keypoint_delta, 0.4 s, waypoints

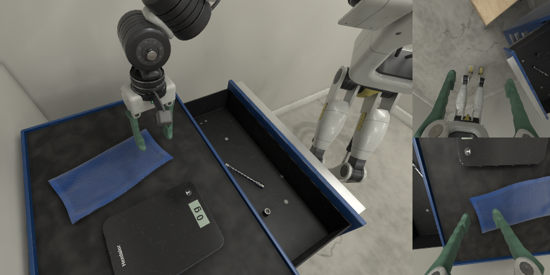R -107 439 324, -6 100 -5, -81 -8 -58, 58. L 583 337 169, 2 100 8, -96 0 27, 124. Camera 668, 5 80 60, 100 -6 0

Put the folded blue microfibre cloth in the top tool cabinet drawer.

R483545507496499510507502497 L500500500
